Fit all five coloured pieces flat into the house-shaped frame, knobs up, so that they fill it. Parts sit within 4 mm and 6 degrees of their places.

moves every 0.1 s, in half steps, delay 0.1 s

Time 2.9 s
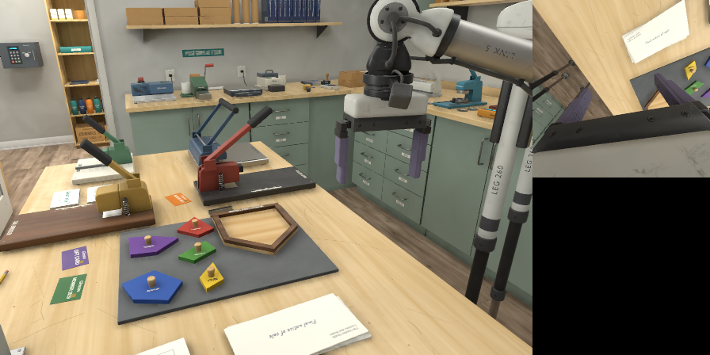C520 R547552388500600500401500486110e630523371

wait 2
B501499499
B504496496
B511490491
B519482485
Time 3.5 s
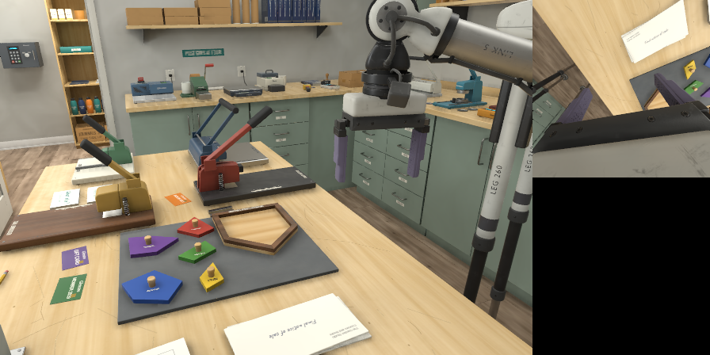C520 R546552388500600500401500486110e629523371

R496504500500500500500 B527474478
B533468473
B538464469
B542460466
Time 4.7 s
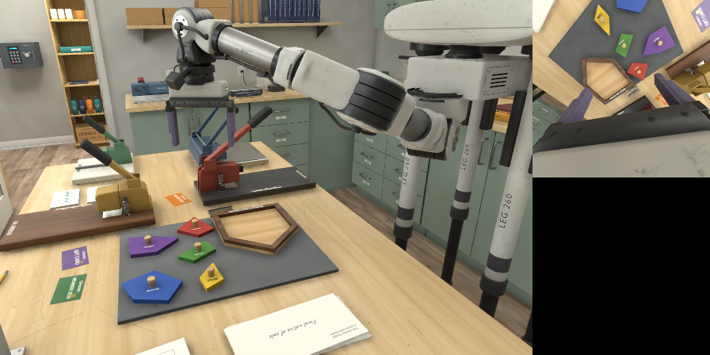C520 R466553443500600500401500512110e543523406

R502498499 B515486488
B507494494
hold
hold
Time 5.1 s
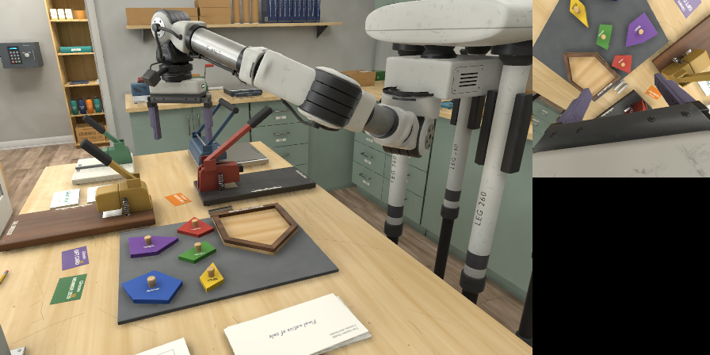C520 R455552454500600500401500516110e530523413

hold
hold
R488520495500502500460
R477540486500506500460
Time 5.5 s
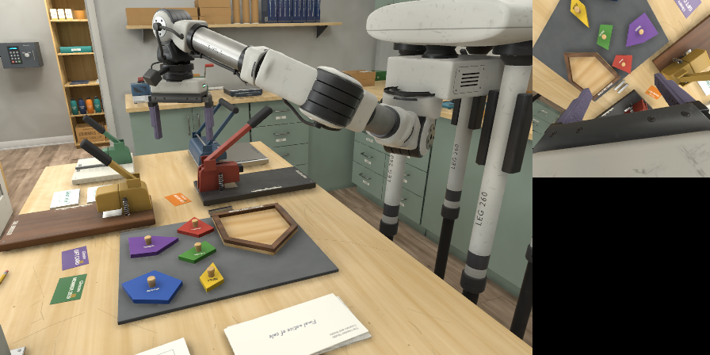C520 R456552454500600500401500516110e531523413

R460564479500514500460
R450580474500524500460
R447594471500532500460
R445598471500536500460
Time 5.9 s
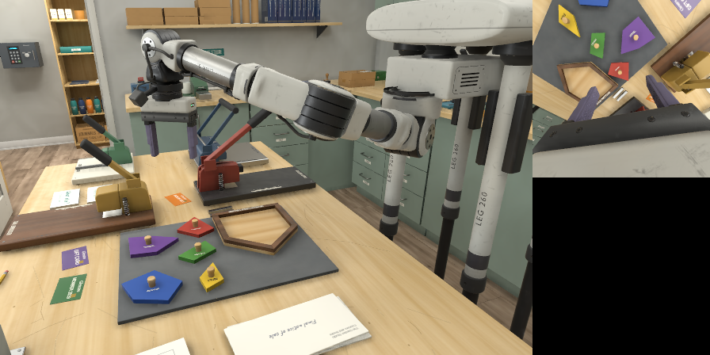C520 R449564450500600500403500525076e527530413

R448600474500538500468
R450600476500536500500
R457598476500532500500
R462594478500528500500
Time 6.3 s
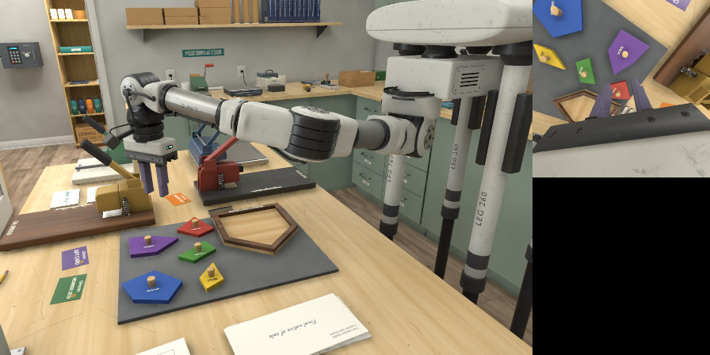C520 R438585444501600500413501549034e522541415

R472576486498518501500
R482552491499508503500
R491526497
hold
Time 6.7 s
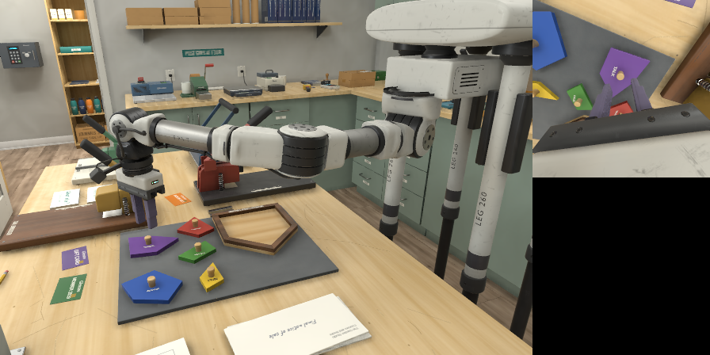C520 R432600441501600500421501561034e519548418

R500500500500500500500
hold
R500500500
R499512498
R501524497
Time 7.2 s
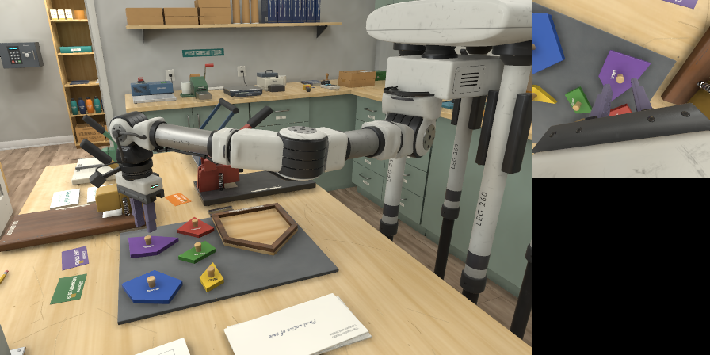C520 R432602440501600500421501561034e518549418

R501534496501500502500
R501536497
R499532498
R500524500
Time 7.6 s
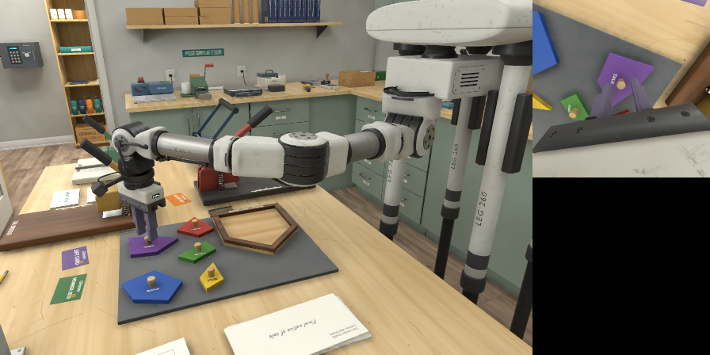C520 R432608440500600500421500561034e519552417

R500514500
hold
hold
R500500500500500500466
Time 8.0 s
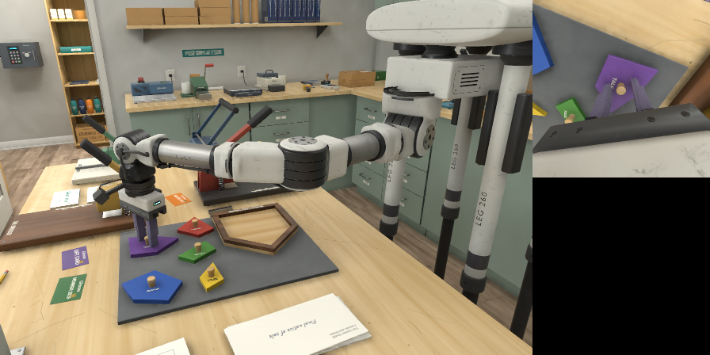C520 R432611440500600500421500561034e519554416

hold
hold
hold
hold
hold
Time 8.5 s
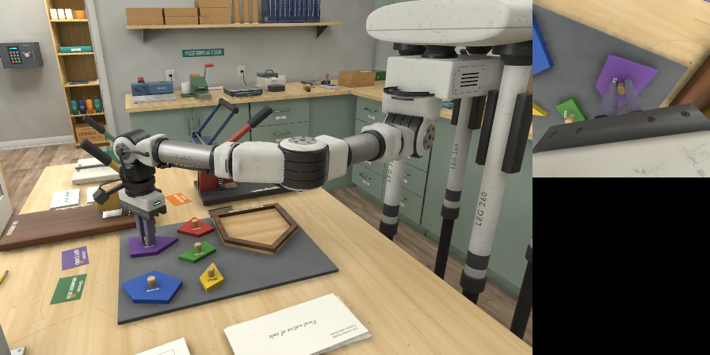C520 R432611440500600500421500561014e519554416

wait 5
R502500499
hold
hold
hold
R502480499
